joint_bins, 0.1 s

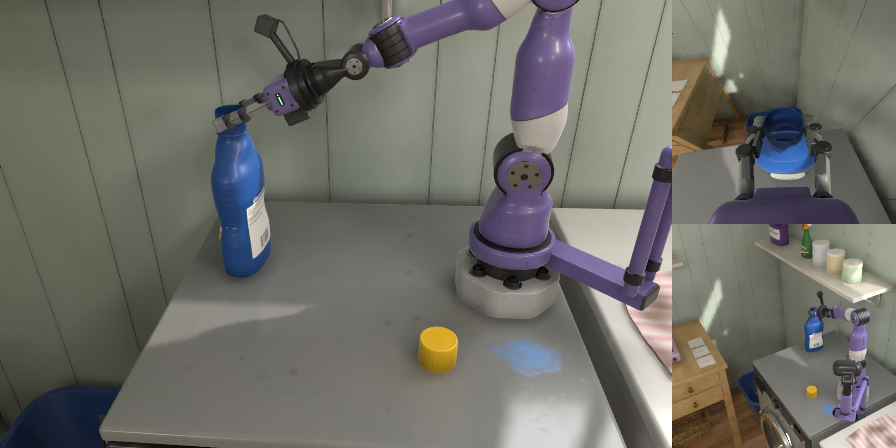R joints 52 -7 127 0 -5 0, 255 -327 254, 56 -72 -41, -79 -62 0, 43. Camera 631 383 529, -54 -67 -50, -77 64 -3

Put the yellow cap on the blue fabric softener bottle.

121 122 134 130 128 128 104
